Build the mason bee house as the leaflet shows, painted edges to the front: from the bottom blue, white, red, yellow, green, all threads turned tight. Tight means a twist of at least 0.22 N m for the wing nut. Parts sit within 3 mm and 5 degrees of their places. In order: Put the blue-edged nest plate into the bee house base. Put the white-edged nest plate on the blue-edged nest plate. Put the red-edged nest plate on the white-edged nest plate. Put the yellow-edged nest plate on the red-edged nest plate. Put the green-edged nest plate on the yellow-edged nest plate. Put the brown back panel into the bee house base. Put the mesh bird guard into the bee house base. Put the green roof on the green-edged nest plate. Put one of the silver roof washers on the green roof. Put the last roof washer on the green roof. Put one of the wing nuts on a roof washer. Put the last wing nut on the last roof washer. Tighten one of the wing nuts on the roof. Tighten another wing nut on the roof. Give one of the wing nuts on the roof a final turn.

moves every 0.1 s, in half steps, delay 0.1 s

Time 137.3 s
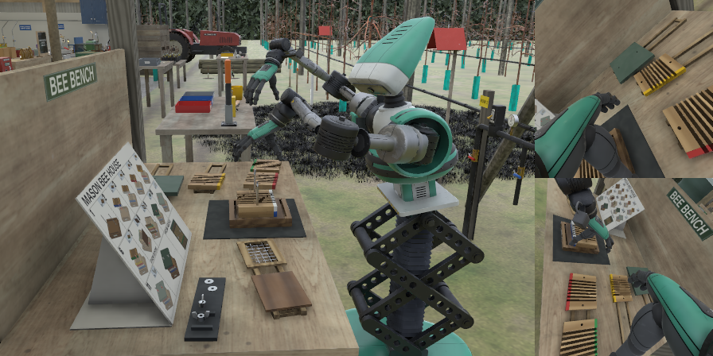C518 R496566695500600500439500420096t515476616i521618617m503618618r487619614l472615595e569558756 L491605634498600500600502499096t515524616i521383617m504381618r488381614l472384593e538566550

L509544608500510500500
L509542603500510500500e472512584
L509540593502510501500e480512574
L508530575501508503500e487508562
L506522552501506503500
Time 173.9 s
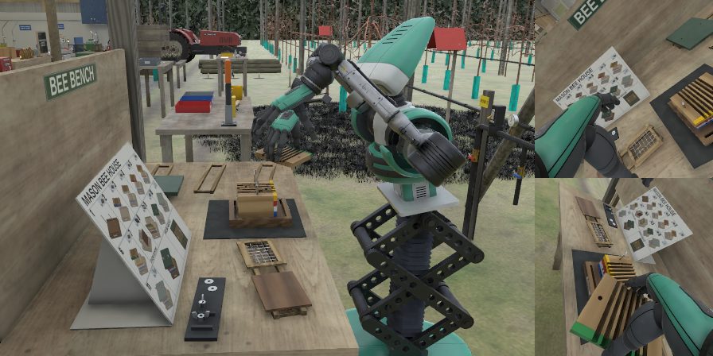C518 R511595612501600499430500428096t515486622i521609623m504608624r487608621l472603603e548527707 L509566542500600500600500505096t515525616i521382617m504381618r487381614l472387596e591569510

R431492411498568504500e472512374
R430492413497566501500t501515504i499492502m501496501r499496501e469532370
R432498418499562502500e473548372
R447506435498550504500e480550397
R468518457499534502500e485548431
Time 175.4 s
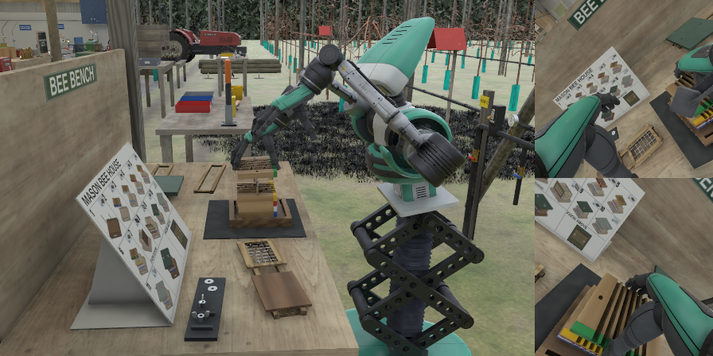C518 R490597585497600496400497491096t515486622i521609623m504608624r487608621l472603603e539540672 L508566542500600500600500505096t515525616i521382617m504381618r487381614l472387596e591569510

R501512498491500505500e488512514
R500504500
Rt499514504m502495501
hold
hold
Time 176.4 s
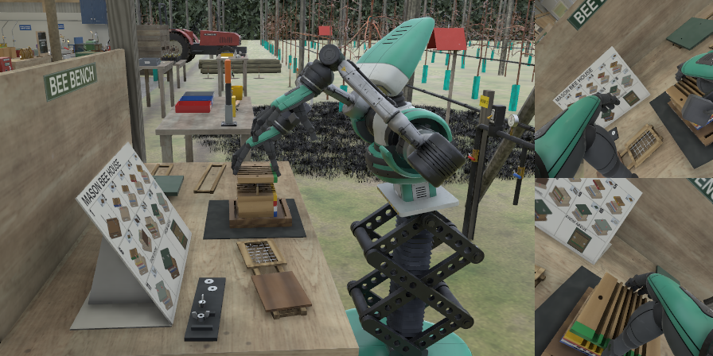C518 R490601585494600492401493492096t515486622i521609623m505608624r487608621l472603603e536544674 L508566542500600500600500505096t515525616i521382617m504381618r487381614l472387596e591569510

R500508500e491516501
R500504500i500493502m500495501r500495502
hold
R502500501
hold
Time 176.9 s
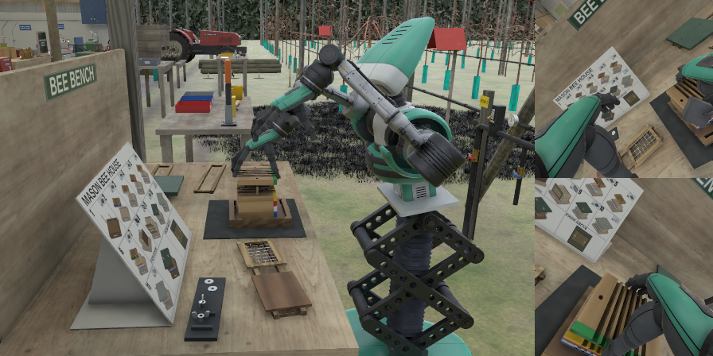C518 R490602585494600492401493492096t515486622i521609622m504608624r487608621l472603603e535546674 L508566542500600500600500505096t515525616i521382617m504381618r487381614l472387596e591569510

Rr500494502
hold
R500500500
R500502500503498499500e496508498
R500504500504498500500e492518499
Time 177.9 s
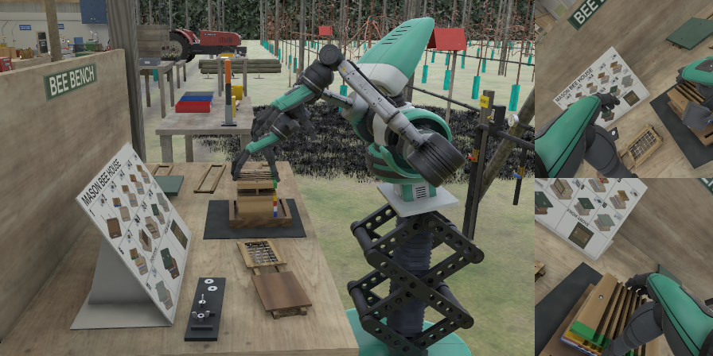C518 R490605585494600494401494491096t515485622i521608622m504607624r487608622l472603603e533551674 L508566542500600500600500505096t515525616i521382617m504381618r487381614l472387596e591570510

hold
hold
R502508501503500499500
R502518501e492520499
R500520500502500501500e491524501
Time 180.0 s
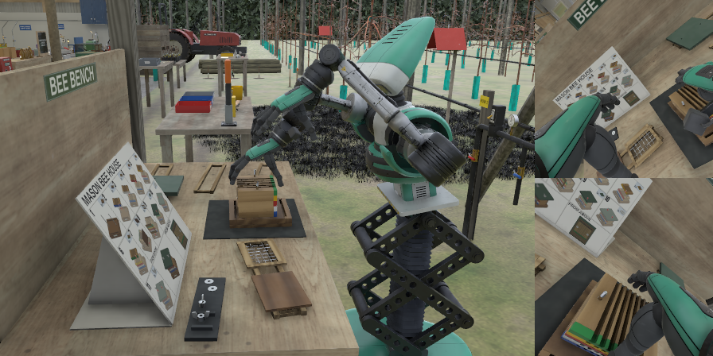C518 R490609585494600496401494491096t516475616i521618616m504618618r487618615l472614595e531556674 L508566542500600500600500505096t515525616i521382617m504381618r487381614l472387596e591569510

R502478501m500501500e499500502
R500456500e499502502
R500434500t501500500e502492496
R502422501l500501499e509478495
R502448501e508480497
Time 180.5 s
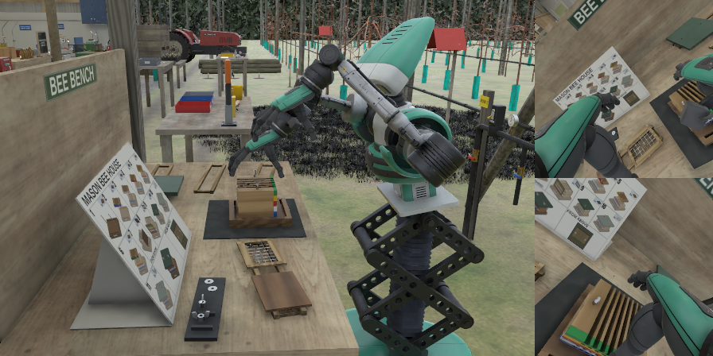C518 R490598585494600496401494491096t515475616i521618617m504619618r487619614l472615594e532554674 L508566542500600500600500505096t515525616i521382617m504381618r487381614l472387596e591570510

R500480500
hold
R500502500
hold
hold
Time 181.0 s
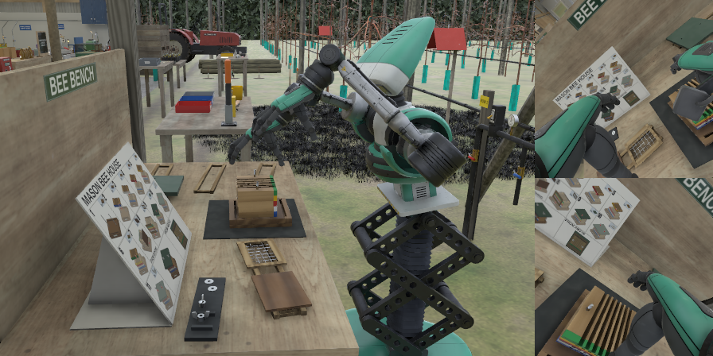C518 R490594585494600496401494491096t515475616i521618617m504619618r487619614l472616593e532553674 L508566542500600500600500505096t515525616i521382617m504381618r487381614l472387596e591569510

R502492501e496508498 L502492501
R504478500e493520495 L504478502e494490500
R504460500e495524491 L504460502499500502500e487482501
R502454501501500503500e500520489 L504454500e483478504
R502462501e506506492 L504460500e492476503
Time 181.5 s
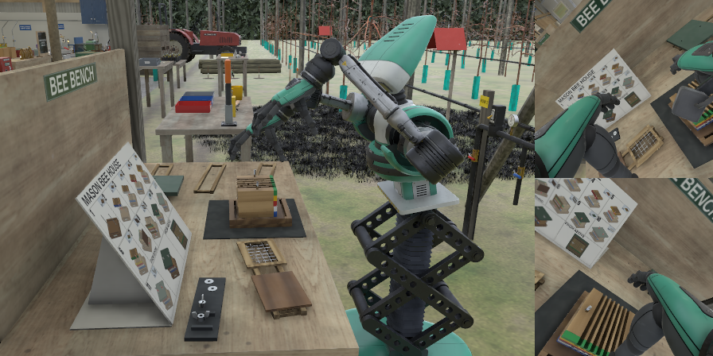C518 R490588585494600496401494491096t515475616i521618617m504619618r487619614l472616593e531557672 L509559542499600500600501505096t515525616i521382617m504381618r487381614l472387596e589566511

R502466501e508498490 L502466501e496474505
R500464500e510494491 L500466500e497470503
R500468500e510494491 L498466499e496472505
R500470500e511496489 L497468501e493474506
R498468499e514498486 L497468501e491476507
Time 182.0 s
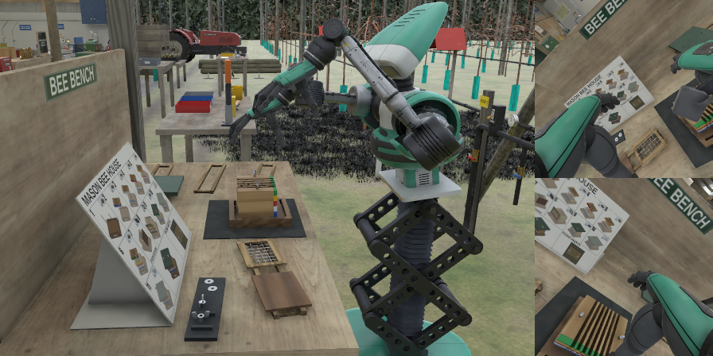C518 R491578585493600496401493491096t515475616i521618617m504619618r487619614l472616593e534555670 L509550542499600500600501505096t515525616i521382617m504381618r487381614l472387596e587558512

R498472499499500497500e515502485 L498472499e495476507
R498486499e515514485 L496484500501500498500e496484505
Re509522489 L497498501e494498504
R497504501 Le495506502
hold
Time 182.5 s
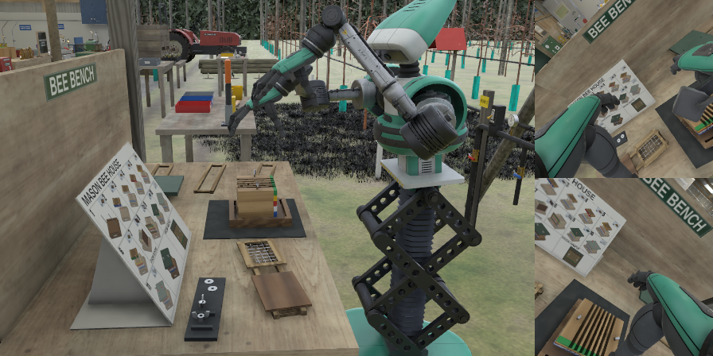C518 R490574585494600496401494491096t515475616i521618617m504619618r487619614l472616593e537558667 L509545542500600500600500505096t515525616i521382617m504381618r487381614l472387596e586556513

hold
hold
B500502505
B500507518
B501514536
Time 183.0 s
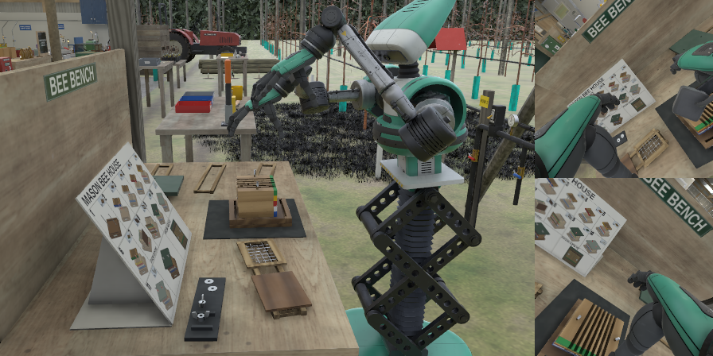C518 R490574583494600495401494490096t515475616i521618617m504619618r487619614l472616593e536558664 L509545541500600500600500506096t515525616i521382617m504381618r487381614l472387596e588556511

B502520551
L502502487 B502523559
B501523559
B501520553
R503496507500500500500 B501515540
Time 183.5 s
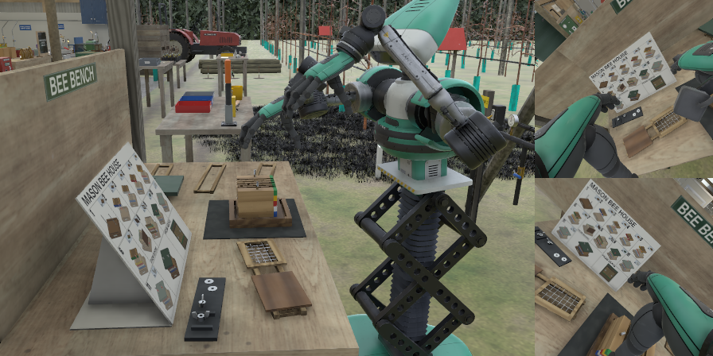C518 R504574547495600495405494471096t515475616i521618617m504619618r487619614l472616593e533558635 L531546508500600500597500525096t515525616i521382617m504381618r487381614l472387596e615556497

B500508521
R497498508
hold
hold
hold
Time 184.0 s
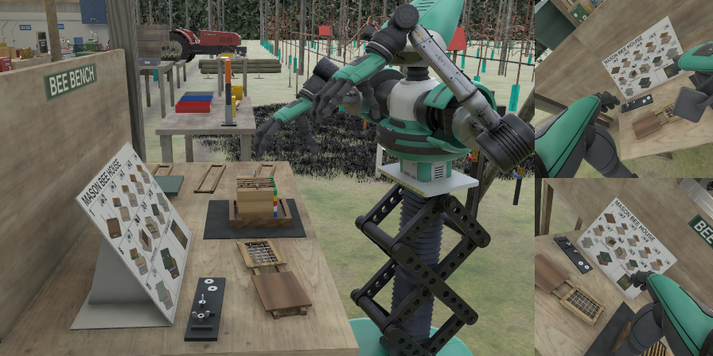C518 R509574539496600495406494466096t515475616i521618617m504619618r487619614l472616593e533558630 L538545502500600500595500530096t515525616i521382617m504381618r487381614l472387596e620556495

hold
hold
hold
hold
R463496537500504500500e474480540 L482538484t500498501i500505503m500504502r500503502l500503502
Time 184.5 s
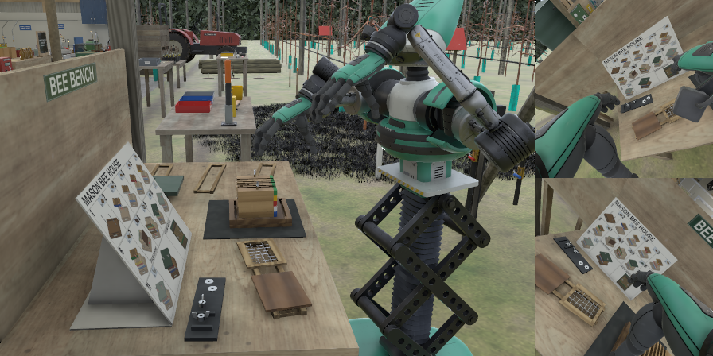C518 R509574539496600495406494466096t515475616i521618617m504619618r487619614l472616593e533558630 L538545502500600500595500530096t515525616i521382617m504381618r487381614l472387596e620556495

R429494572501508498500e454458576 L464580465500502500500t500495503i500506504m500505504r500505503
R413494587501508498500e454464588 L455596457500504500500m500505503r500505503
R417496590501508498500e464486579 L456596458t500496502m500503502r500503502
R428498596501510498500e470506578 L458596460500502500500l499497498
R440502603501510498500e473514583 L459594458499502502500i500503501m500502501r500501501
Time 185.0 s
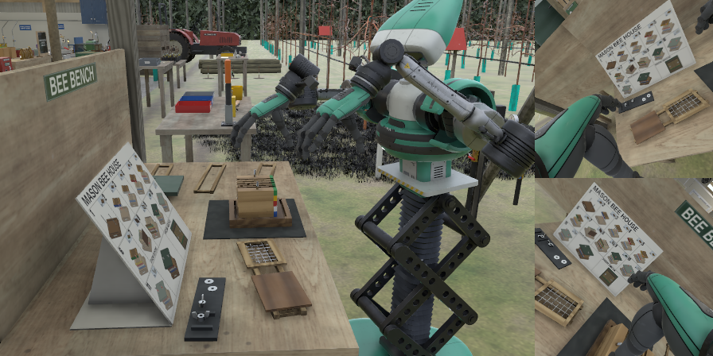C518 R491573558496600496404495472096t515475616i521618617m504619618r487619614l472616593e523553651 L528567493500600500596500528096t515519619i521388621m504387622r488386618l473393601e625561494

R455508610501508498500e478518594 L458594457499504502500t500501500i500501500m500501500
R467512614502508497500 L458594457t500500501
R473514616502510497500 L456594458500502500500l499498498
R475514617501510498500 L458596460500502500500t500499500m500499500
R475516617501508498500 L458596457499504502500
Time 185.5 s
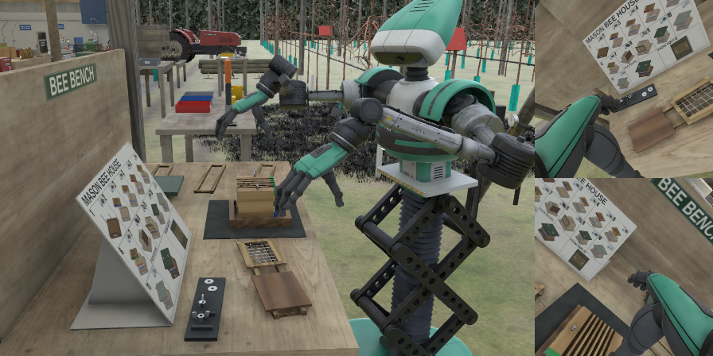C518 R481576589497600497402497480096t515475616i521618617m504619618r487619614l472616593e519559677 L517592481501600501597499526096t515519620i521389621m504388622r488387618l472392600e620568496

R476516616502508497500e515512598 L459596458l500498499
R486518616502508497500e522506596 L459588461499502502500
R498520617502510497500 L463580466
R512524615501510498500 L471564472499502502500
R525526611501508498500 L479546481
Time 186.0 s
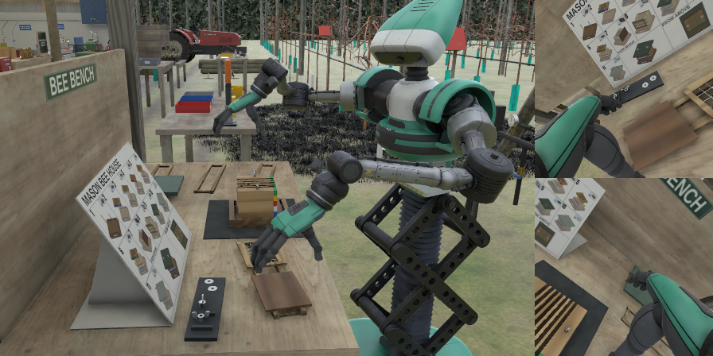C518 R477581620498600498401498489096t515475616i521618617m504619618r487619614l472616593e527562705 L507616470500600501597500523096t515518619i521389621m504387622r488387618l472390599e610577499

R533526604502508497500 L489524491
R533524594502508497500
R528520575501506498500
R518514555501504498500 L501498498
R511508529
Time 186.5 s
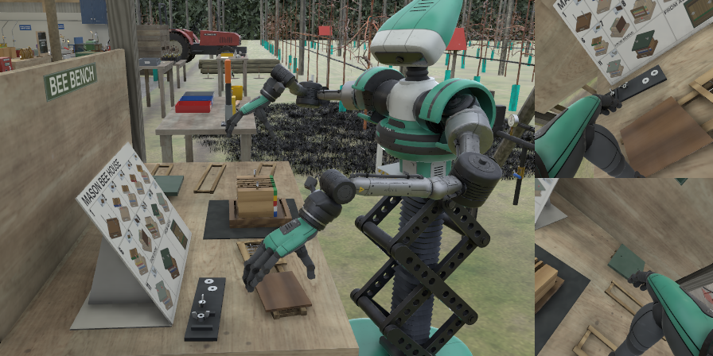C518 R485588645499600499400499495096t515475616i521618617m504619618r487619614l472616593e541563725 L505621469499600500597501523096t515518619i521389621m504387622r488387618l472390599e608578500

hold
hold
hold
hold
hold
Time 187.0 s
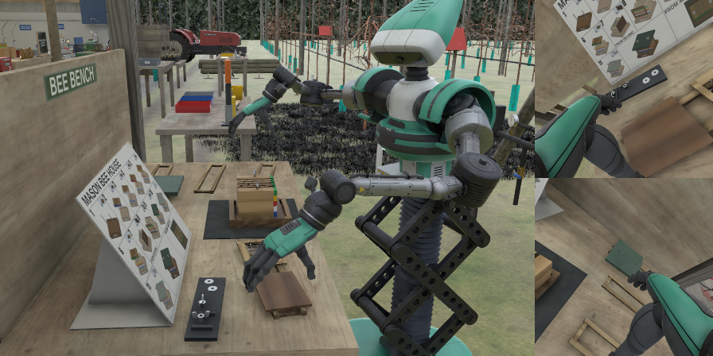C518 R486588647500600499400500496096t515475616i521618617m504619618r487619614l472616593e542563726 L505621468499600500597501523096t515518619i521389621m504387622r488387618l472390599e608578500

L506520505
L513540510500500497500
R500498500 L514548508
L509544505500498500500
L503536502
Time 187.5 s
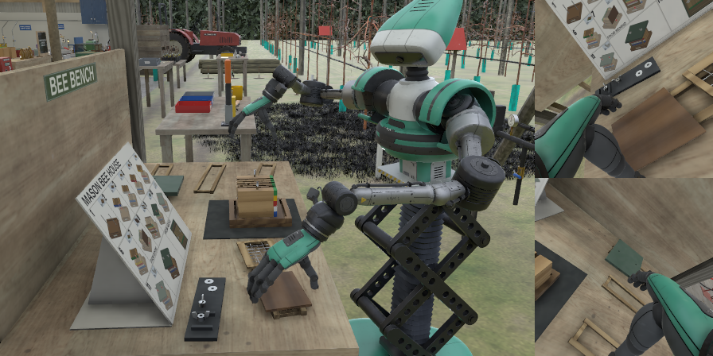C518 R486588647500600499400500495096t515475616i521618617m504619618r487619614l472616593e542563725 L507630470500600500597500523096t515518619i521389621m504387622r488387618l472390598e611580500

L502524501
L500512500
R500500500
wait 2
Lt500495503i500505503m500506503r500506503l500508505
Lt500490504i500510504m500512503r500511503l500512507
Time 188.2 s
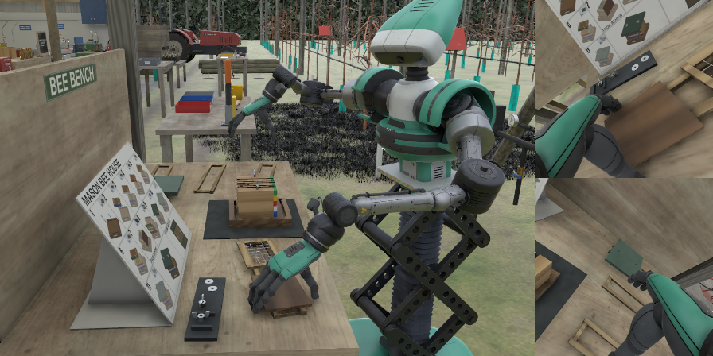C518 R486588647500600499400500496096t515475616i521618617m504619618r487619614l472616593e542563725 L507633470500600500597500524096t515518620i521389621m504388622r488387618l472390599e611581501

Lt500489505i500513504m500512503r500512503l500511506
Lt500491503i500511502m500510501r500510501
Lt500497501i500505501
Lt500504498i501500500m500505500r500501500l500498499
Lt500501500i500501501m499500500l500493497
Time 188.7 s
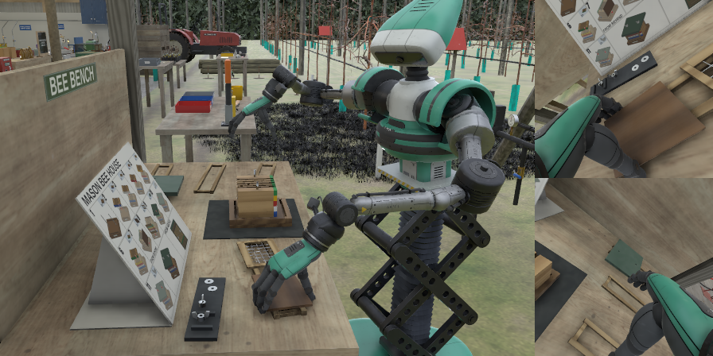C518 R486588647500600499400500495096t515475616i521618617m504619618r487619614l472616593e542563725 L507633470500600500597500524095t515511623i521400625m504402625r488401622l472403606e611581501

Lt500490503i500505501m500501500r500501500
Lt500482504i500509501m500503500r500502500l500494497
Lt500478504i500511501m500505500l500498499
Lr500503501
Li500511502m500505501r500504501l500501501
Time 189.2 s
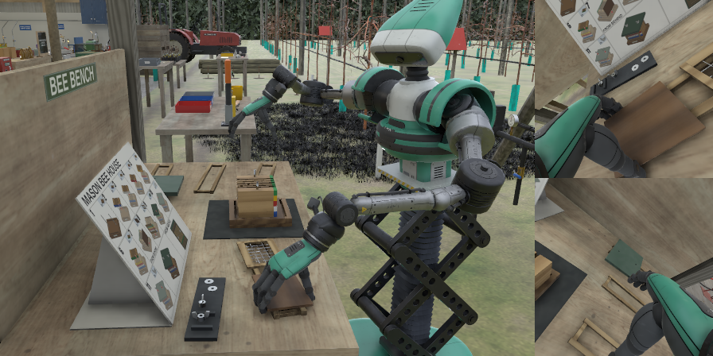C518 R486588647500600499400500495096t515475616i521618617m504619618r487619614l472616593e542563725 L507633470500600500597500524091t515509624i521401625m504403626r488401622l472396602e611581501

Lt500482503
Lm500505500r500503500
hold
R503492477500496500500t500507503i500494504m500494504r501495504l500496504e485496486 L500490500
R510476435500488500500t500512506i500488507m500489507r501489507l500491508e459496455 L500472500e502484494
R518464402500482500500t500512506i500487507m500488506r500488507l500489508 L499448507499500504500
R519462394500480500500i500486505m500487504r500487504l500490507 L501426521496496512500t500483503i499512502r500504501
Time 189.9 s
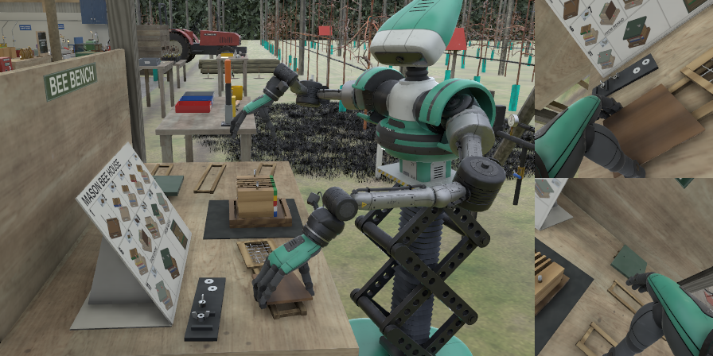C518 R487584635500600499401500488096t515485622i521608623m504609624r488609620l472607600e534562717 L507627471499600499597501524091t515508624i521401625m504405625r488402621l472396602e612579499

R519462394500480500500t500504502i500488502m500488501r500487501l500491506 L504424546489492527500
R520462396500480500500t500508502i500491501m500489501r500488500l500493504 L508434577486488545500
R519464401500480500500t500510502i500490500m500488500r500489500l500494503e461482417 L510450599485486552500
R517466407499480502500t500508501i500489500m500488500r500488500l500494503e472478422 L509456603484488551500
R514468410499482502500t500509500i500490500m500488500r500488500l501491503e478480424 L506462601483490548500
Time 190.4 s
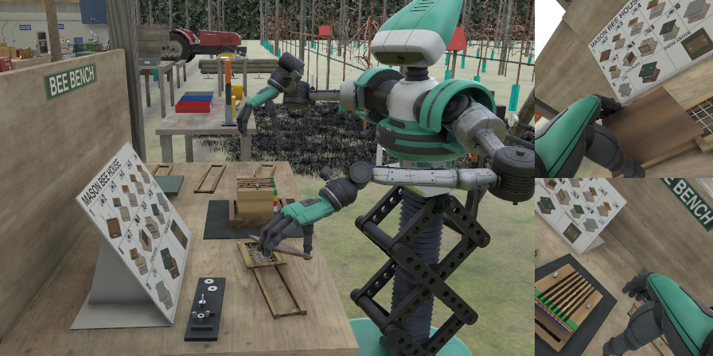C518 R492574608501600500405500469077t515497625i521589626m504590625r488590622l472596607e522559694 L508611490464592484586540531091t515508624i521401625m504405625r487403622l472396602e631572496

R516466408499482502500t500510500i500490500m500488500r500488500l501491503e482478422 L502462598482488549500
R517468407500482500500t500510500i500489500m500488500r500488500l500490501 L501464600481488551500
R516464401500482500500t500510500i500489500m500488500r500489500l500488500 L502458602477486553500
R517464397499480502500t500510500i500495500m500495500r500495500l500489500 L503456604476484554500
R518462395497480500500t500509500i500495500m500496500r500496500l500495500 L503458606473484555500e460612558
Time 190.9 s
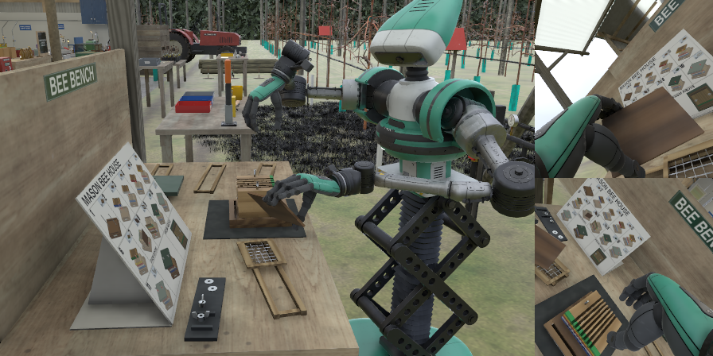C518 R497565581500600500412501453046t515512625i521574626m504572626r488573622l473578609e519552670 L507599517429560462554580527091t515508624i521401625m504405625r487403622l472396602e631589502

R518464398497480500500t500510500l500495500 L501460607468484554500e449606569
R518468402499480502500t500501499i500497499 L499460606467482553500e441594576
R515478413499482502500t500506499i500495499m500497499 L497464604469484549500e436578577
R510502442i500499500m500499500 L497468592472486542500e440554565
R504528472497496500500t500506500i500498500m500499500 L498476572477490533500
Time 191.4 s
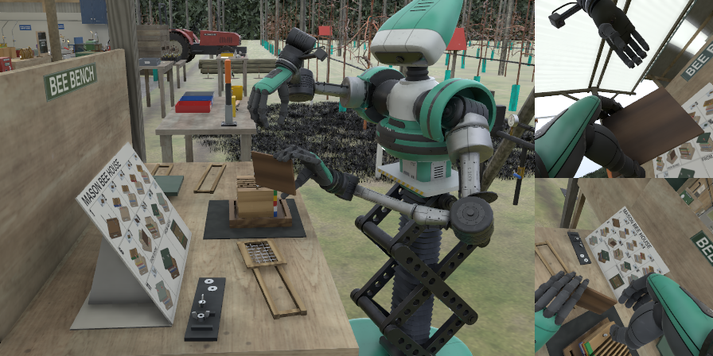C518 R501559557500600500420501440032t515521624i521568625m504569625r488571622l473573609e524546650 L507586543420510441508599506091t515508624i521401625m504405625r487403622l472396602e616611521

R499526494t499500500i500502500m500501500 L497486540487494517500
Rt499500500 L498496516495498506500
hold
hold
hold
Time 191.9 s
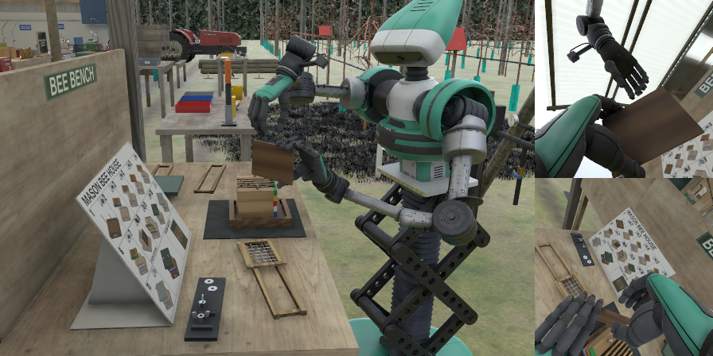C518 R501562556500600499420500439032t515523624i521570625m504570625r488571622l473573609e523548650 L507584549421499439500600500091t515508624i521401625m504405625r487403622l472396602e612613524

hold
hold
L498502499
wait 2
Lt500484503i500513502r500502500
hold
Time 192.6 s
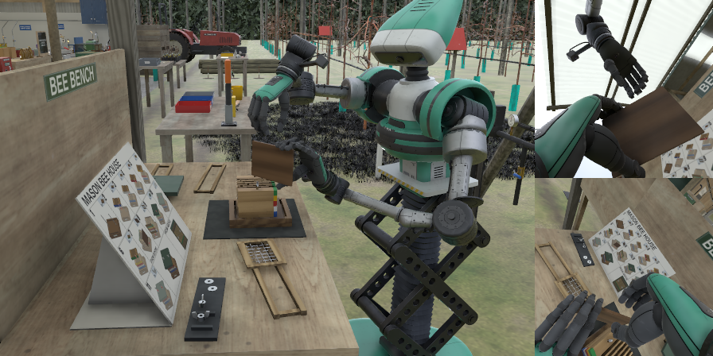C518 R501563556500600499420500439032t515523624i521570625m504570625r488571622l473573609e523548650 L507584548421500439500600500091t515508624i521401625m504405625r487403622l472396602e612613524

R500504497500494500500t500504500i500496500m500496500r500495500l500495500
R498516493499480504500
R498528493498474506500t500504500i500496500m500496500r500495500l500495500
R498534493499480504500t500504500i500497500m500497500
R498532496499488502500t501502500i500499500m500499500
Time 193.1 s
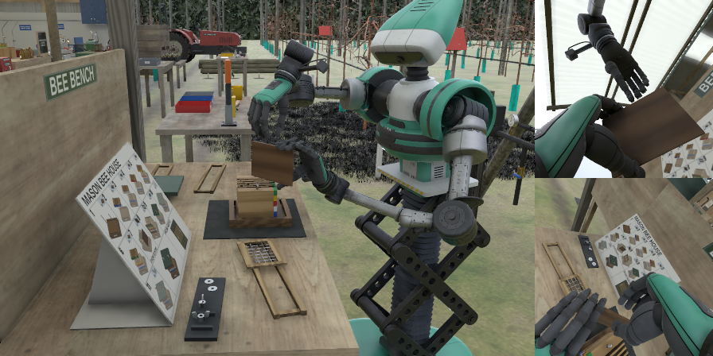C518 R500567555498600498429497429024t515527624i521566625m504566625r488566622l472568609e522552652 L507584548421500439500600500091t515509624i521402625m504405625r487403622l472396602e612613524

R500526497t500500501m500499500
R500518500500498500500t500501500i500499500
Rt501508498i500496499m500498499
Rt500502499i501500500m500500501
Rt500499500i500500501
